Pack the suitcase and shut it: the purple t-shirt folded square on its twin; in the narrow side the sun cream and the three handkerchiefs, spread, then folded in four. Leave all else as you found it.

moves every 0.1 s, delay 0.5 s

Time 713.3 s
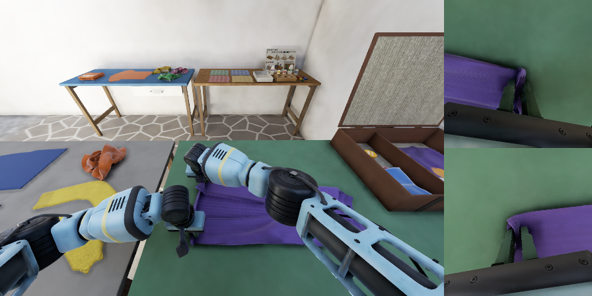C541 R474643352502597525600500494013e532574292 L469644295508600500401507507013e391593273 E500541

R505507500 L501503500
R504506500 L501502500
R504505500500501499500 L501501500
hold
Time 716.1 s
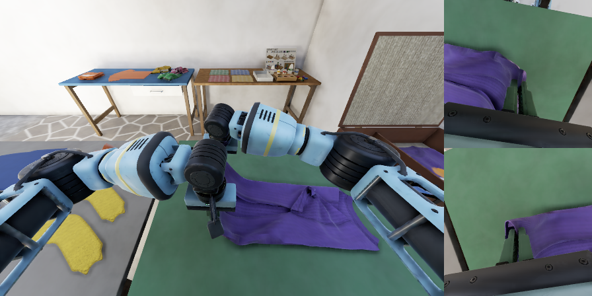C541 R494603350500596530600502494005e562555299 L489603293501600500400501507005e412564295 E500541

L500501500
hold
hold
R500501500 L500501500
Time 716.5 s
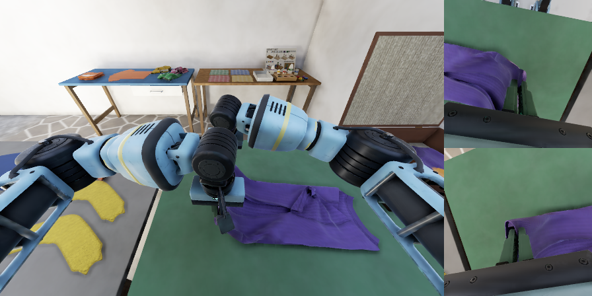C541 R497598350500595531600502494005e567552299 L492598293500600500400500507005e416555298 E500541

hold
R500501500
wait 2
B500499500
B500497500
B500494500
L501500500 B499490500
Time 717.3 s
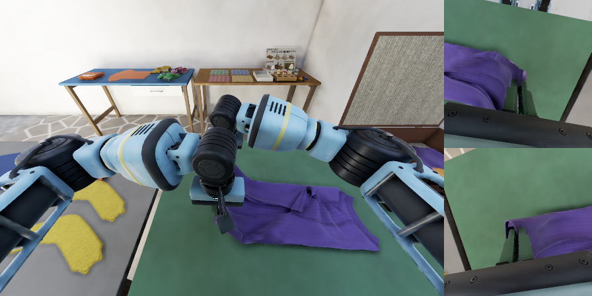C541 R497598350500595531600502494005e566552299 L492598293500600500400500507005e416555298 E500541

B499487500
B499483500
B499480501
B498478501
B498475500
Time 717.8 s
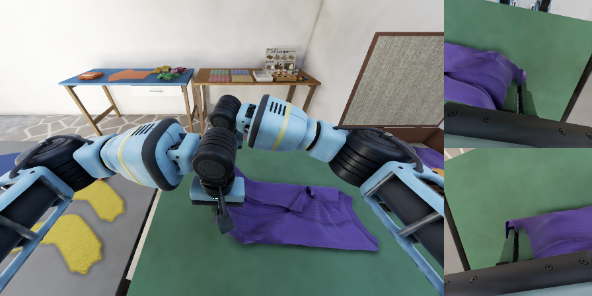C541 R497599350500595531600502494005e567552299 L492598293500600500400500507005e416555298 E500541

B498472500
B498470501
B498469501
B498467501
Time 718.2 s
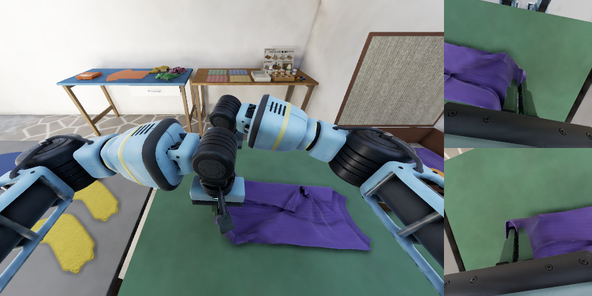C541 R497598350500595531600502494005e568552299 L492598293500600500400500507005e418555298 E500541

B498465500
B498463500
B498462501
B498461501
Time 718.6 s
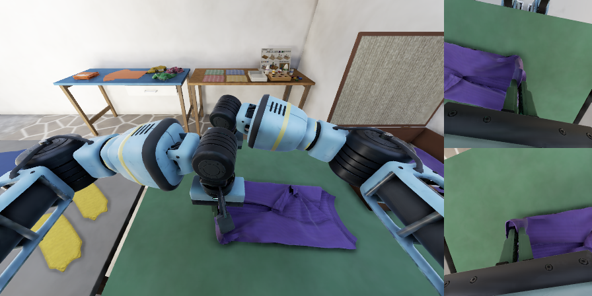C541 R497598350500595531600502494005e568552299 L492598293500600500400500507005e418555298 E500541

B497461501
B497461501
B498462501
B498462500
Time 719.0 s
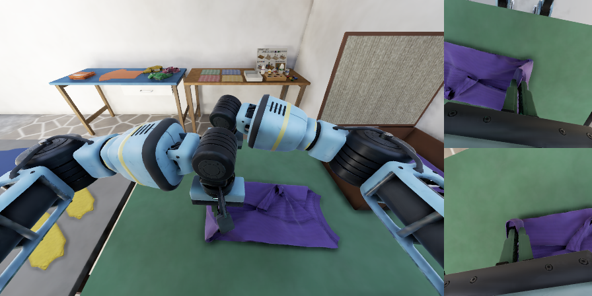C541 R497599350500595531600502494005e567552299 L492598293500600500400500507005e416555298 E500541

B498463500
B497464501
B497465501
B498466501
